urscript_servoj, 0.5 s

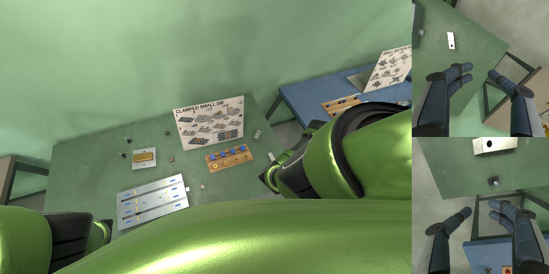R joints 63 10 85 -38 -111 -72, 214 -620 107, 1 -1 -100, 100 1 1, 30, tips 0 -24 146, 12 23 146, -12 23 146. L joints 82 17 104 -22 -87 -151, 108 742 270, 0 0 -100, -46 89 0, 27, tips 0 22 146, 12 -21 147, -12 -21 147. Torso joints 814. Base. Camera 89 -12 939, 42 -11 -90, -25 -97 0
servoj([1.0991, 0.1782, 1.4871, -0.6608, -1.9303, -1.2596]) # right
rq_move(194) # right
set_thumb([0.000, -0.024, 0.146]) # right
set_index([0.012, 0.023, 0.146]) # right
set_middle([-0.012, 0.023, 0.146]) # right
servoj([1.4367, 0.3021, 1.8138, -0.3800, -1.5174, -2.6316]) # left
rq_move(201) # left
set_thumb([0.000, 0.022, 0.146]) # left
set_index([0.012, -0.021, 0.147]) # left
set_middle([-0.012, -0.021, 0.147]) # left
set_torso([0.814])
set_base([0.000, 0.000, 0.0000])

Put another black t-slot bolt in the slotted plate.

servoj([1.0970, 0.1791, 1.4868, -0.6608, -1.9309, -1.2580]) # right
servoj([1.4344, 0.3024, 1.8121, -0.3810, -1.5175, -2.6303]) # left
rq_move(202) # left
set_thumb([0.000, 0.023, 0.146]) # left
set_index([0.012, -0.022, 0.147]) # left
set_middle([-0.012, -0.021, 0.146]) # left
set_base([0.000, 0.000, -0.0001])
